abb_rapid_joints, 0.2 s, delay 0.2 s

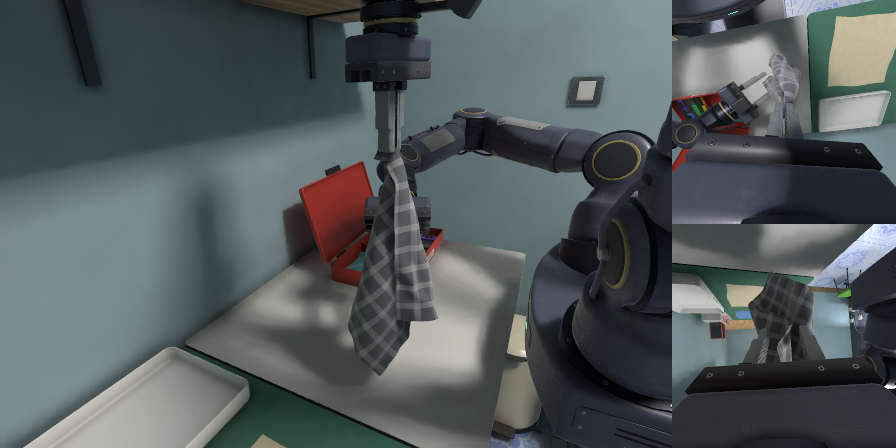R joints 23 75 67 103 -35 41 -61, 374 128 181, -30 81 -50, -94 -34 0, 44. L joints -77 7 -60 96 -13 87 4, 367 181 377, 0 -1 -100, 25 97 -1, 3. Torso joints 537. Base. Camera 190 631 451, 47 -81 -36, -87 -49 -4
T_ROB_R: MoveAbsJ [23.2,74.6,66.6,102.7,-34.9,40.5,-60.8], vmax, fine, tool0;
T_ROB_R: g_MoveTo 43.7;
T_ROB_L: MoveAbsJ [-77.0,6.7,-59.8,95.6,-13.1,87.0,4.2], vmax, fine, tool0;
T_ROB_L: g_MoveTo 3.0;
Set_torso [537.1];
Set_base [0.0,0.0,0.0];

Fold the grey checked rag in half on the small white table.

T_ROB_R: MoveAbsJ [22.6,74.6,65.9,103.0,-35.3,39.0,-60.1], vmax, fine, tool0;
T_ROB_R: g_MoveTo 3.7;
T_ROB_L: g_MoveTo 5.9;
Set_base [0.0,-0.1,0.0];
